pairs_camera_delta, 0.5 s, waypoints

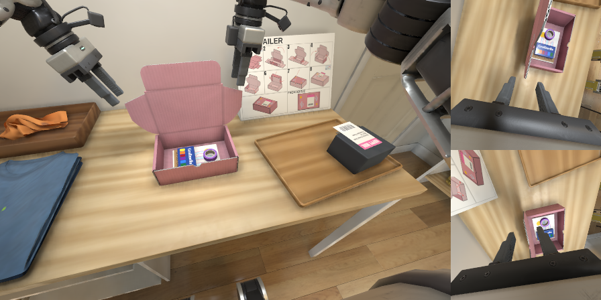R 35 -203 476, -13 72 68, 23 69 -69, 45. L -283 -140 438, 36 60 71, 22 69 -69, 43. Base. Head -13 46. Camera 1229, 0 -70 -72

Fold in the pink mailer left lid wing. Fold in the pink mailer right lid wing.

R: position x=-6 y=+29 z=+28 rotation rx=-0.1 ry=+0.3 rz=-0.2 grip=-27 | L: position x=+14 y=+24 z=+28 rotation rx=-0.4 ry=-0.6 rz=-0.7 grip=-25 | base forward=+0 left=+0 turn_left=+0.0 | head pan=+0.7 tilt=-0.3
